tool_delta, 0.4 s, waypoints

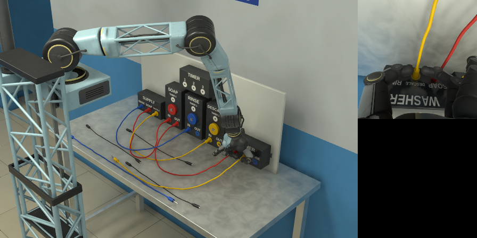R 281 1310 1991, 22 94 25, -76 0 65, 16, tips 0 -21 158, 30 120 161, 0 19 159, -30 122 159. Camera 1382, 0 48 88, 100 0 0

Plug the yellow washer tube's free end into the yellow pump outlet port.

R515500472500500500503t500498500i500505496m500501501r500503497
